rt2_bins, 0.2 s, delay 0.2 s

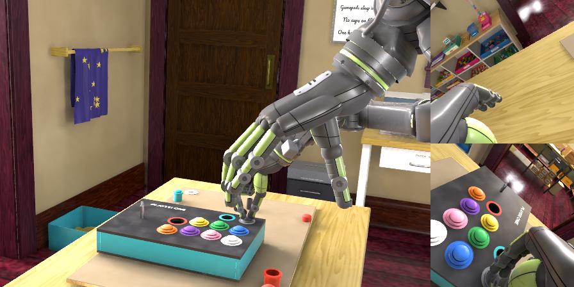R 461 -224 84, 2 0 -100, 98 -17 2, 2, tips 15 36 126, 24 52 126, 7 53 124, -10 40 66, -22 39 60. L 420 268 293, 0 0 -100, -100 0 0, 96, tips 15 12 123, 21 -106 124, 4 -106 125, -13 -107 122, -28 -104 102. Base. Camera 468 773 461, 6 -97 -23, -100 -8 5

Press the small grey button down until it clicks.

0 128 128 127 128 128 128 255 129 137 124 127 124 126 127 125 126 128 128 126 129 128 126 128 128 128 128 128 128 0 128 128 128 128 128 128 128 128 128 128 128 128 128 128 128 128 128 128
